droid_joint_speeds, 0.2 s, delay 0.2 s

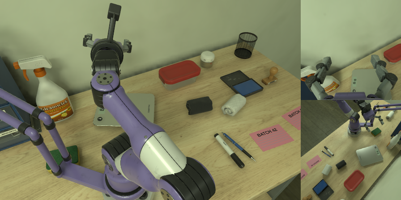R joints -59 -58 143 32 20 -169, 229 127 344, 85 45 -27, 39 -89 -24, 82. Camera -241 -161 666, 66 24 -71, 33 -94 -2

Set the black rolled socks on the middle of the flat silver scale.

[0.10, 0.09, -0.02, 0.06, 0.03, 0.07, 0.00]
